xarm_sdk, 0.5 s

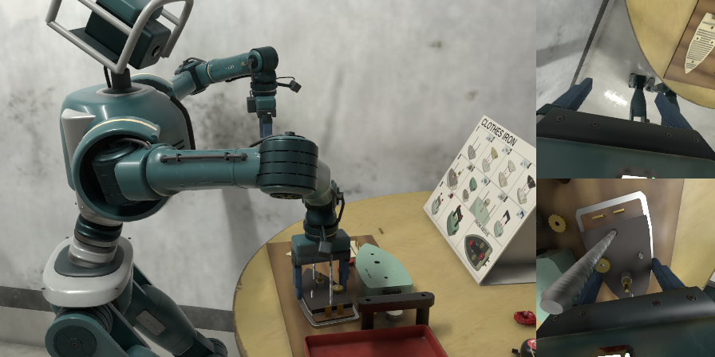R 402 -147 814, -1 0 -100, -99 -14 1, 84. L 341 297 1008, 0 1 -100, 0 -100 -1, 110. Base. Camera 203 -1235 1467, 9 93 -35, 99 -10 -4
right.set_servo_cartesian([402.1, -147.2, 814.0, 179.7, 0.2, -82.2])
right.set_gripper_position(649)
left.set_servo_cartesian([340.6, 297.2, 1008.5, -179.7, 0.2, 0.0])
left.set_gripper_position(850)
base.move(0.0, 0.0, 0.0)

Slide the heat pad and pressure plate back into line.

right.set_servo_cartesian([413.1, -149.2, 815.0, 179.7, 0.3, -90.3])
right.set_gripper_position(572)
left.set_servo_cartesian([340.4, 297.0, 1008.3, -179.7, 0.1, -0.1])
base.move(-0.2, 0.1, 0.0)
